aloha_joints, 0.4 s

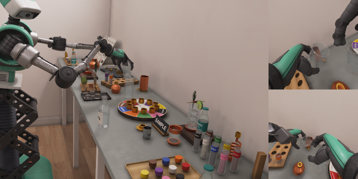R joints 62 17 -40 89 26 -66 51, 672 -14 225, 28 40 -87, 96 -5 29, 39, tips 14 20 124, 23 74 125, 6 74 125, -10 41 66, -22 39 59. L joints 82 24 -73 59 60 -34 37, 756 63 154, 26 -37 -89, -94 10 -32, 53, tips 14 -13 124, 23 -81 125, 6 -81 126, -10 -43 56, -22 -42 51. Torso joints 239. Base. Camera 140 -1578 568, 37 88 -30, 93 -36 7
[1.434, 0.418, -1.281, 1.031, 1.047, -0.586, 0.652, 0.55, 0.014, -0.013, 0.124, 0.023, -0.081, 0.125, 0.006, -0.081, 0.126, -0.010, -0.043, 0.056, -0.022, -0.042, 0.051, 1.080, 0.302, -0.690, 1.551, 0.462, -1.150, 0.882, 0.41, 0.014, 0.020, 0.124, 0.023, 0.074, 0.125, 0.006, 0.074, 0.125, -0.010, 0.041, 0.066, -0.022, 0.039, 0.059, 0.239, 0.000, 0.000, 0.000]

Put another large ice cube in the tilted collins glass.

[1.435, 0.420, -1.281, 1.036, 1.044, -0.587, 0.655, 0.40, 0.017, -0.045, 0.117, 0.023, -0.066, 0.123, 0.006, -0.066, 0.122, -0.011, -0.042, 0.057, -0.021, -0.042, 0.051, 1.022, 0.393, -0.795, 1.740, 0.444, -1.421, 0.919, 0.41, 0.014, 0.020, 0.124, 0.023, 0.073, 0.125, 0.006, 0.074, 0.125, -0.010, 0.041, 0.066, -0.022, 0.039, 0.059, 0.239, 0.000, 0.000, 0.000]
